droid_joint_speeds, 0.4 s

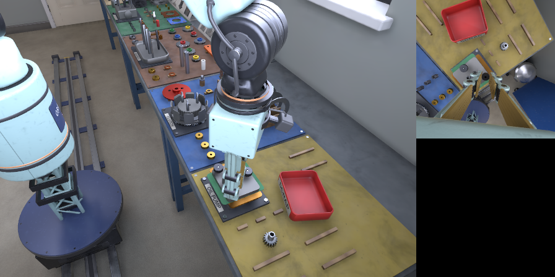R joints 51 44 96 1 40 -8, 541 -637 93, 0 0 -100, -70 -72 -1, 23. Torso joints 152. Camera 344 -944 584, 29 66 -69, 92 -40 0

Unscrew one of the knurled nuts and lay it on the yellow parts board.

[0.00, -0.01, 0.00, -0.01, 0.00, -0.59, 0.89, 0.000]
